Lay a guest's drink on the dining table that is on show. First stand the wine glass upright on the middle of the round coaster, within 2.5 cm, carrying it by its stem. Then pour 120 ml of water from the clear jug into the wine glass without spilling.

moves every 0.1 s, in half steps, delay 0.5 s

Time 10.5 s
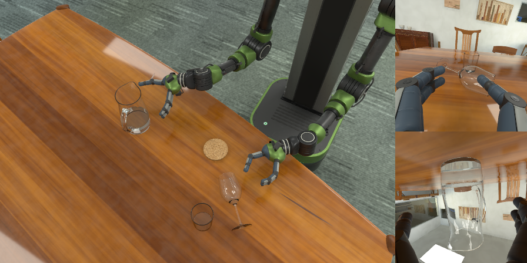C559 R434808476418526449553500415126t500405633i512593634m488593634e550810549 L536811392435504425424500566059t500539645i512462646m488462646e643809488

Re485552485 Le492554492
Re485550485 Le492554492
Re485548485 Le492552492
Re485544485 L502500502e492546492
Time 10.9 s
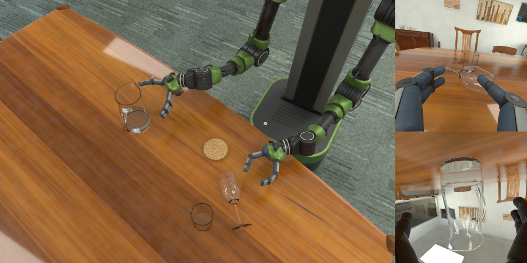C559 R434808476418526449553500415126t500405633i512593634m488593634e548818548 L536811392434504425425500566059t500539645i512462646m488462646e642817487

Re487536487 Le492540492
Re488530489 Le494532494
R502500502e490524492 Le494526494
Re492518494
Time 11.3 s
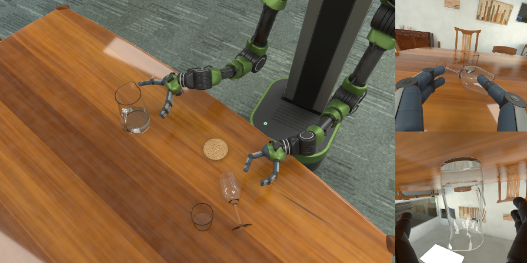C559 R434808476418526449553500415126t500405633i512593634m488593634e546827546 L536811392435504425424500566059t500539645i512462646m488462646e642826486

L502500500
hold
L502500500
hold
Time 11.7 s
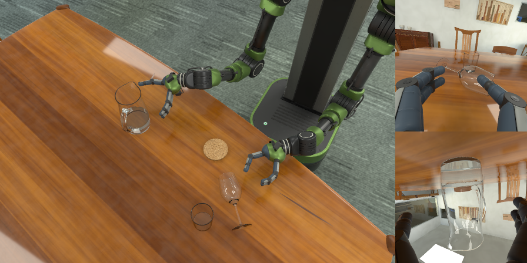C559 R434808476418526449553500415126t500405633i512593634m488593634e544833544 L536811392435504425424500566059t500539645i512462646m488462646e641833485

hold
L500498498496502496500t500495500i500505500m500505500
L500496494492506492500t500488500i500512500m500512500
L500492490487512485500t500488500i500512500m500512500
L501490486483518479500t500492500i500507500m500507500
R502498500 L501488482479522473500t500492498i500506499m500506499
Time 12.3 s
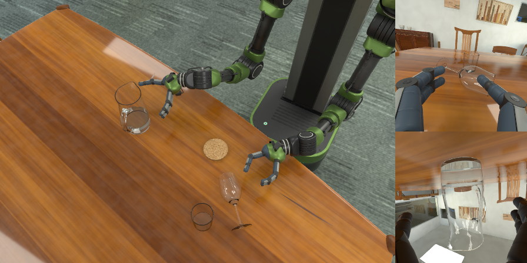C559 R434808476418526449553500415126t500405633i512593634m488593634e543835543 L536811392434504425425500566059t500539645i512462646m488462646e640835485

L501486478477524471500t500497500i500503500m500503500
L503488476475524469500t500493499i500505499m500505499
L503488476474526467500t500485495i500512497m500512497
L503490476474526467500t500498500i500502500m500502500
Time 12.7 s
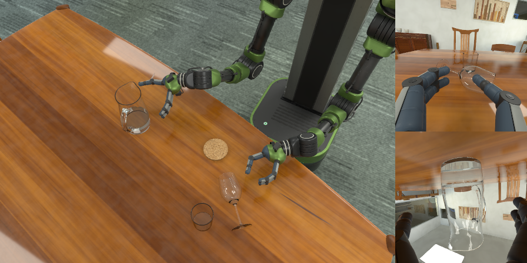C559 R434808476418526449553500415126t500405633i512593634m488593634e543835543 L536811391433504426426505567042t500530645i512471647m488471647e639835483

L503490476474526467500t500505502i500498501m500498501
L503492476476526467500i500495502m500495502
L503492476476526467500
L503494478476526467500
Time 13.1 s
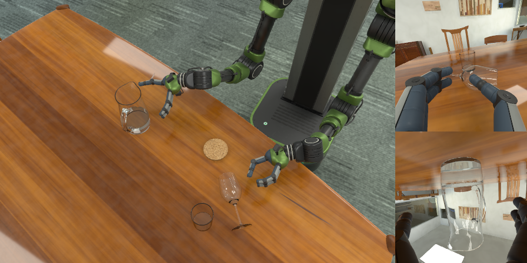C559 R434808476418526449553500415126t500405633i512593634m488593634e543835543 L535809388424507435439526575028t500522645i512477646m488477646e637832477

L503494476474526467500
L503496476474526467500
L501496476474526467500
L501498476476526467500
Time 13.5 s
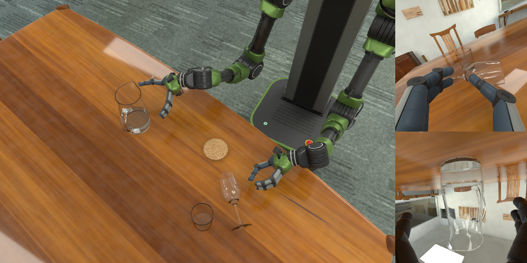C559 R434808476418526449553500415126t500405633i512593634m488593634e543835543 L535808384417512445456547577028t500523645i512478646m488478646e634828468

L499498476476526467500
L499500476476524467500
L499502476474524467500
L499502478474526467500
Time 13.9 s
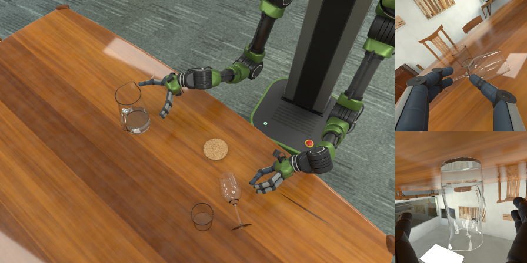C559 R434808476418526449553500415126t500405633i512593634m488593634e543835543 L535808381413520455477564574030t500524646i512477647m488477647e630822460

L497504476474526467500
L495506476474526467500
L493508476474526467500
L491510476474526467500
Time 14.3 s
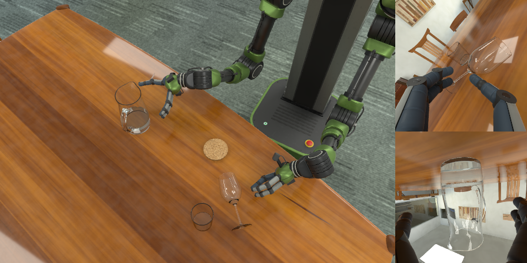C559 R434808476418526449553500415126t500405633i512593634m488593634e543835543 L535808377412531464499575566030t500524646i512477647m488477647e626815453

L489510475474524467500
L487512475474524467500
L485514475474524467500
L483516477475524469500
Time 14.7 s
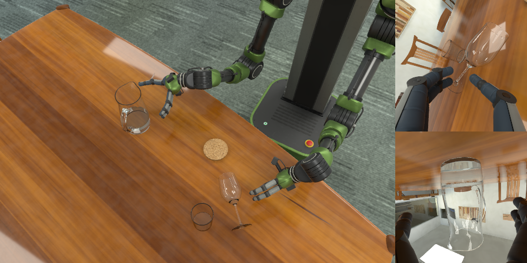C559 R434808476418526449553500415126t500405633i512593634m488593634e543835543 L534810373414541471522582553030t500524646i512477647m488477647e622807447

L481518479477522471500
L485516481481518475500
L487512487485514481500
L492508494491508488500
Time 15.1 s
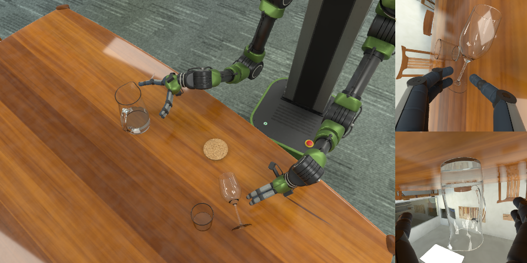C559 R434808476418526449553500415126t500405633i512593634m488593634e543835543 L533812369418551475540583538030t500524646i512477647m488477647e617799443

hold
hold
L502498500
hold
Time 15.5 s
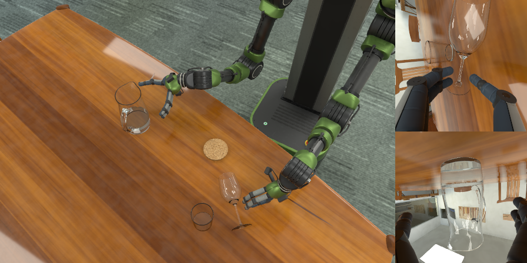C559 R434808476418526449553500415126t500405633i512593634m488593634e543835543 L530815365425562479559578520030t500524646i512477647m488477647e612790441

hold
hold
hold
L494502500
L486508497
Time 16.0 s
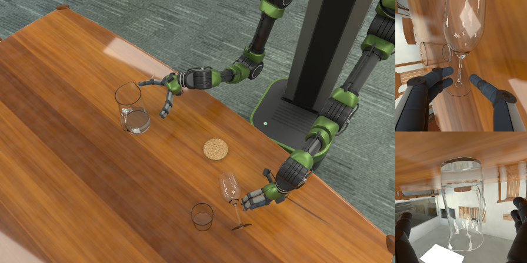C559 R434808476418526449553500415126t500405633i512593634m488593634e543835543 L529816365427564479562576517030t500524646i512477647m488477647e610788441

L474516493
L468522490
L464526490
L464526490
L470524493
L478518495
hold
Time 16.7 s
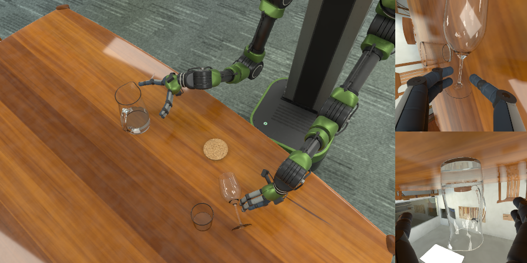C559 R434808476418526449553500415126t500405633i512593634m488593634e543835543 L527817364427564479562576517030t500524646i512477647m488477647e609785440

hold
hold
hold
hold
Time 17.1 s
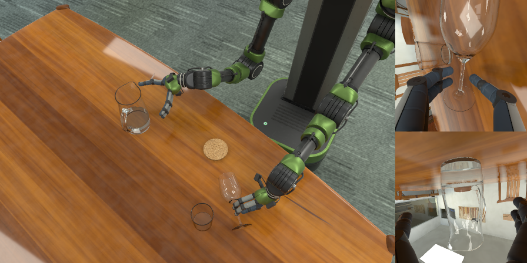C559 R434808476418526449553500415126t500405633i512593634m488593634e543835543 L521821362426564479562577517030t500524646i512477647m488477647e605777439

hold
hold
L504498504
hold
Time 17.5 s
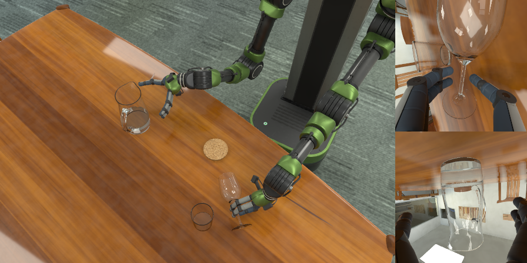C559 R434808476418526449553500415126t500405633i512593634m488593634e543835543 L519823361427564479562576517030t500524646i512477647m488477647e604772438

hold
L504498504
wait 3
L506498504t500494500i500505500m500505500
hold
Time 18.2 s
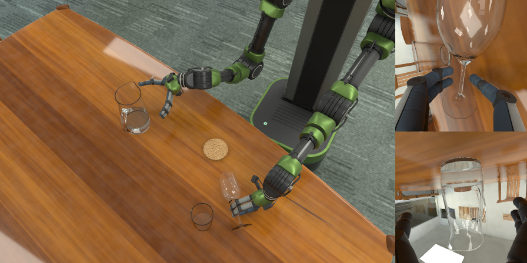C559 R434808476418526449553500415126t500405633i512593634m488593634e543835543 L519823361427564479562576517030t500524646i512477647m488477647e604773438

L506496504t500494500i500505500m500505500
Lt500494500i500505500m500505500
Lt500494500i500505500m500505500
Lt500494500i500505500m500505500
Lt500494500i500505500m500505500
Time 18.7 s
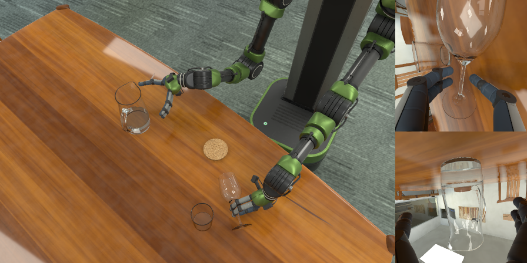C559 R434808476418526449553500415126t500405633i512593634m488593634e543835543 L519823362427564479562576517028t500524646i512478647m488478647e604773438

Lt500499500i500505500m500505500
Li500505500m500505500
Li500505500m500505500
Lt500498499i500501499m500501499
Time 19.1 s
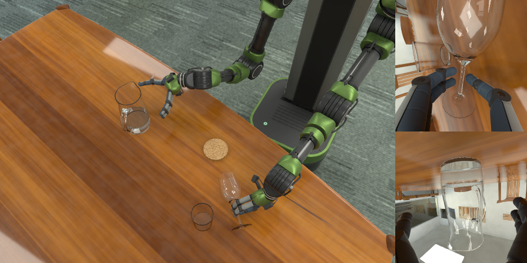C559 R434808476418526449553500415126t500405633i512593634m488593634e543835543 L519823362427564479562576517016t500517646i512483647m488483647e604774438

Lt500490496i500505497m500505497
L504496504t500482492i500511495m500511495
L504488504t500478489i500515493m500516493
L502480508504500502500t500480490i500516493
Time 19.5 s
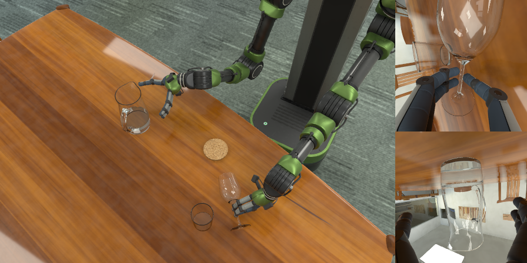C559 R434808476418526449553500415126t500405633i512593634m488593634e543835543 L519823362427564479562577517006t500512646i512489647m488489647e604774438

L501474514506498504500t500482491
L499474520510496506500t500490495i500510496m500509496
L497472526514496509500t500490495i500510496m500510496
L494470532517494511500t500489494i500510495m500510495
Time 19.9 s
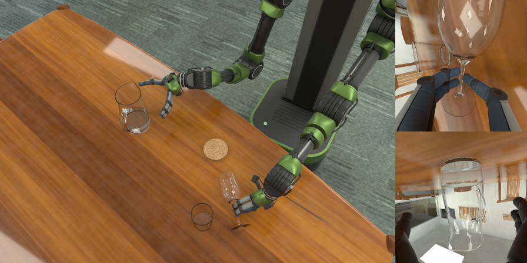C559 R434808476418526449553500415126t500405633i512593634m488593634e543835543 L519823362427564479562576517002t500510645i512491646m488491646e604774438

L494470538519494513500t500488494i500511495m500511495
L494474544523492515500
L494476548525492515500
L492478552529490517500t500490495i500510496m500510496
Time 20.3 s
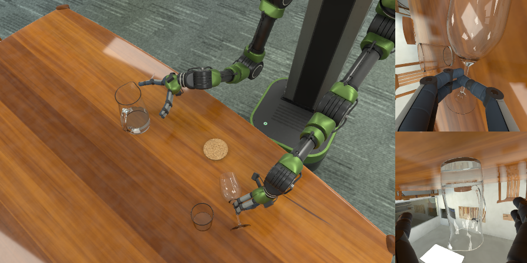C559 R434808476418526449553500415126t500405633i512593634m488593634e543835543 L519820363426564480561577519000t500501641i512496644m488496644e604776439

L489480554529490519500t500496498i500505498m500505498
L492486542523492515500t500502501i500499500m500499500
L497492526t500505502i500498501m500498501
hold
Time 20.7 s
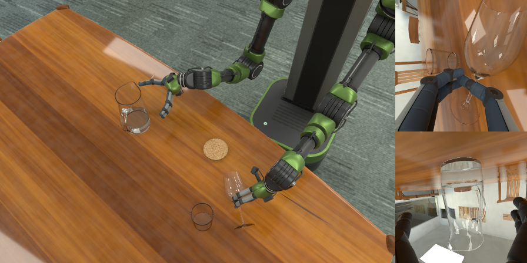C559 R434808476418526449553500415126t500405633i512593634m488593634e543835543 L518816368423561483555578529000t500501641i512497645m488497645e605780440

hold
Lt500502501
L502498502
hold
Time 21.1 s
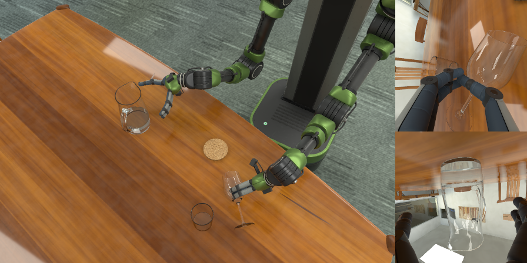C559 R434808476418526449553500415126t500405633i512593634m488593634e543835543 L516813375419557487547578542000t500501642i512496645m488496645e607786442

Lt500501501i500501499m500501499
hold
L508492498498500498500t500503501i500498500m500498500
L514482495494502498500t500511502i500491501m500491501
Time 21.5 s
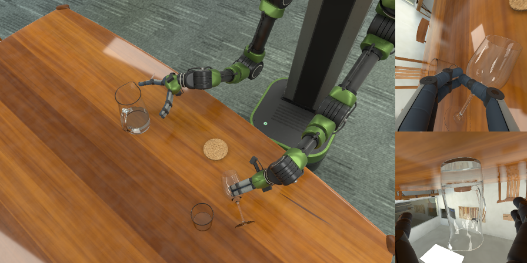C559 R434808476418526449553500415126t500405633i512593634m488593634e543835543 L516812377417555488545577546000t500504643i512494646m488494646e607786442

L525476489488502493500t500518502i500484501m500484501
L531476483482504491500t500517502i500484501m500485501
L535486482479506487500t500511500i500489500m500489500
L537496478475506485500t500505500
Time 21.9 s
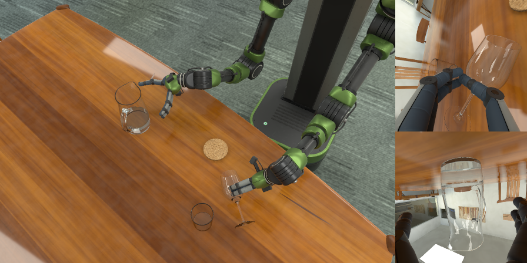C559 R434808476418526449553500415126t500405633i512593634m488593634e543835543 L516812377417555488545577546000t500504643i512495646m488495646e607786442

L537508478475506483500i500498500
L537518476475506483500m500499500
L535526476475506485500
L531532477479506487500
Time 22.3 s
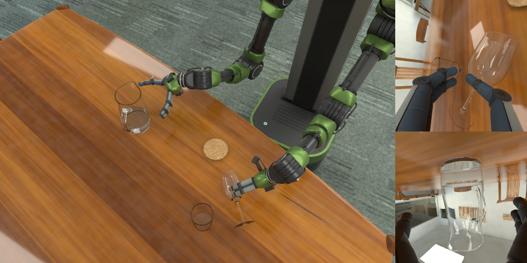C559 R434808476418526449553500415126t500405633i512593634m488593634e543835543 L518810376418556487547578543014t500516645i512485646m488485646e608787442

L527532481483504489500
L519526485488504493500
L512520491492502496500
hold
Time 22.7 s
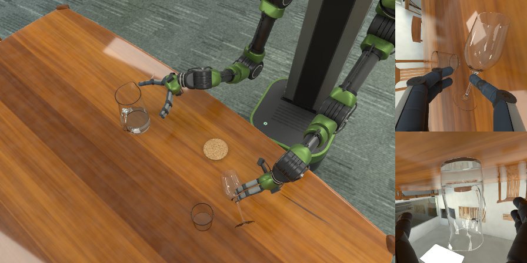C559 R434808476418526449553500415126t500405633i512593634m488593634e543835543 L524810372423561481555578529030t500524645i512477647m488477646e608788442

hold
hold
hold
hold
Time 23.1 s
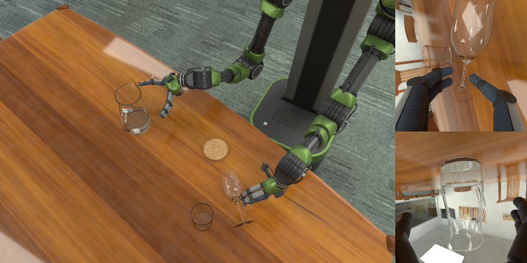C559 R434808476418526449553500415126t500405633i512593634m488593634e543835543 L528815369426564477560577520030t500524646i512477647m488477646e610791443

hold
L502498500
L500498498
hold
hold
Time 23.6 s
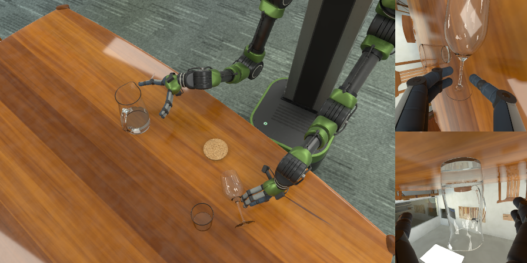C559 R434808476418526449553500415126t500405633i512593634m488593634e543835543 L529817368427564476562577518030t500524646i512477647m488477646e610792443

L502498502
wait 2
L494506500
L484514497
L472524493
L466530490
L468528490
L474524493498498500500
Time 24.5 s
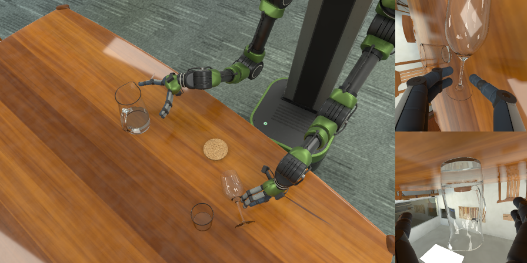C559 R434808476418526449553500415126t500405633i512593634m488593634e543835543 L529817368427564476562577518030t500524646i512477647m488477646e610791443

L484514495
hold
hold
hold
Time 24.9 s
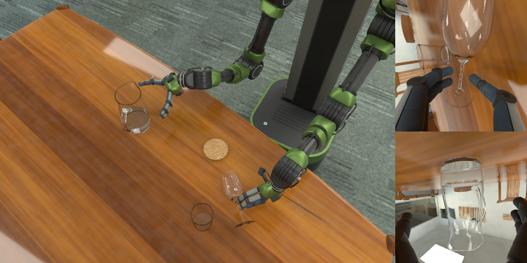C559 R434808476418526449553500415126t500405633i512593634m488593634e543835543 L526820367427564477562577518030t500524646i512477647m488477646e608788443

hold
L502496502t500496500i500504500m500504500
L500494504t500495500i500505500
Lt500495500i500505500m500504500
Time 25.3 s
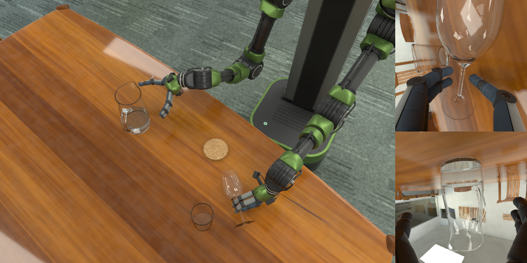C559 R434808476418526449553500415126t500405633i512593634m488593634e543835543 L521823365427564475562577518030t500524646i512477647m488477646e606785442

Lt500495500i500505500m500505500
Lt500495500i500505500
Lt500495500i500505500m500504500
Lt500495500i500505500m500505500
Lt500495500i500505500
Lt500501500i500505500m500505500
